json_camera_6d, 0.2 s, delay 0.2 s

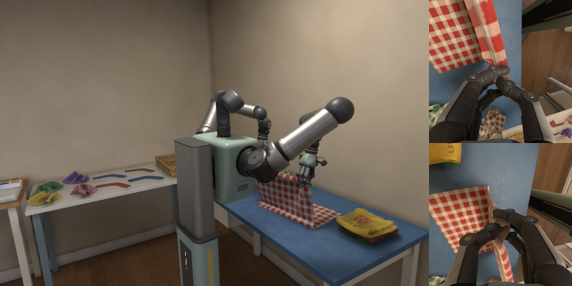R 442 194 1364, -14 99 9, -82 -6 -57, 0, tips 0 -2 140, 23 -3 141, 0 15 148, -23 2 144. L 254 124 1626, -14 99 9, -94 -11 -31, 0, tips 0 0 141, 23 6 142, 0 -13 148, -23 4 142. Base. Camera 1559, -5 -98 -21
{"right": {"position": [0.442, 0.194, 1.364], "rotation": [0.551, 0.154, -0.820, -0.822, -0.064, -0.565], "gripper": 0.000, "thumb": [0.000, -0.002, 0.140], "index": [0.023, -0.003, 0.141], "middle": [0.000, 0.015, 0.148], "ring": [-0.023, 0.002, 0.144]}, "left": {"position": [0.254, 0.124, 1.626], "rotation": [0.298, 0.129, -0.946, -0.944, -0.106, -0.311], "gripper": 0.000, "thumb": [0.000, 0.000, 0.141], "index": [0.023, 0.006, 0.142], "middle": [0.000, -0.013, 0.148], "ring": [-0.023, 0.004, 0.142]}, "base": [0.000, 0.000, 0.000]}

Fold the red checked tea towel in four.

{"right": {"position": [0.404, 0.202, 1.340], "rotation": [0.549, 0.160, -0.820, -0.805, -0.163, -0.571], "gripper": 0.000, "thumb": [0.000, 0.011, 0.133], "index": [0.023, -0.004, 0.141], "middle": [0.000, -0.003, 0.141], "ring": [-0.023, -0.004, 0.141]}, "left": {"position": [0.215, 0.132, 1.601], "rotation": [0.256, 0.087, -0.963, -0.935, -0.231, -0.269], "gripper": 0.000, "thumb": [0.000, -0.014, 0.132], "index": [0.023, 0.006, 0.142], "middle": [0.000, 0.006, 0.140], "ring": [-0.023, 0.006, 0.141]}, "base": [0.000, 0.000, 0.000]}
